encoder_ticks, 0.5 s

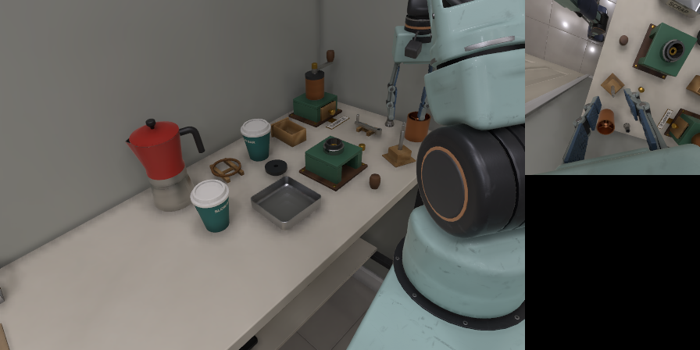R joints 44 31 -28 101 19 52 -15, 239 -446 142, 1 0 -100, 91 42 1, 54. Torso joints 407. Base. Camera 29 334 543, 53 -61 -59, -80 -60 -10
2550,2404,1734,3203,2262,2635,1879,54,407,0,0,2048

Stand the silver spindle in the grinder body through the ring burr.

2561,2431,1747,3208,2276,2605,1868,36,407,0,0,2048
